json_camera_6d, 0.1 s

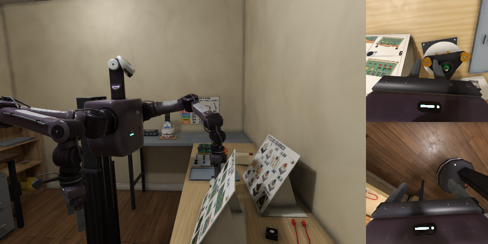R -343 308 698, 3 99 16, -65 -10 75, 110. L 174 274 1095, 3 99 15, 34 -15 93, 31. Base. Camera 545, -3 -99 -15
{"right": {"position": [-0.343, 0.308, 0.698], "rotation": [-0.759, 0.126, -0.639, -0.651, -0.097, 0.753], "gripper": 0.110}, "left": {"position": [0.174, 0.274, 1.095], "rotation": [-0.938, -0.022, 0.345, 0.344, -0.149, 0.927], "gripper": 0.031}, "base": [0.000, 0.000, 0.000]}

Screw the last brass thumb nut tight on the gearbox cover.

{"right": {"position": [-0.343, 0.308, 0.698], "rotation": [-0.759, 0.125, -0.639, -0.651, -0.097, 0.753], "gripper": 0.110}, "left": {"position": [0.174, 0.274, 1.095], "rotation": [-0.949, -0.017, 0.316, 0.314, -0.153, 0.937], "gripper": 0.000}, "base": [0.000, 0.000, 0.000]}
